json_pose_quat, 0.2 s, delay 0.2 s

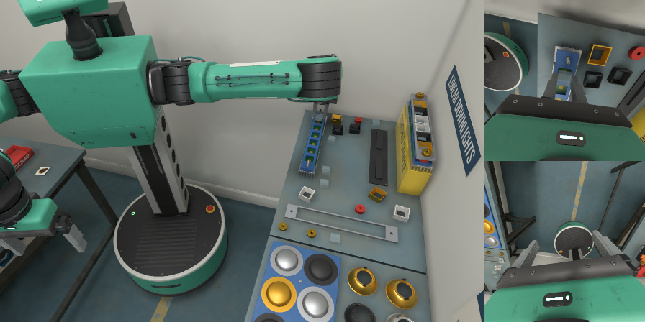R 577 39 1115, 0 0 -100, 0 -100 0, 110. L -88 723 863, 0 1 -100, 34 94 1, 27. Base. Camera 880 430 1633, -69 -2 -72, 3 100 -6
{"right": {"position": [0.577, 0.039, 1.115], "rotation": [0.001, 1.000, -0.001, -0.001], "gripper": 0.110}, "left": {"position": [-0.088, 0.723, 0.863], "rotation": [0.001, 0.171, 0.985, 0.003], "gripper": 0.027}, "base": [0.000, 0.000, 0.000]}

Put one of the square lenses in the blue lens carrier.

{"right": {"rotation": [0.000, 1.000, 0.000, -0.001]}, "left": {"position": [-0.089, 0.723, 0.851], "rotation": [0.004, 0.176, 0.984, 0.004], "gripper": 0.023}}
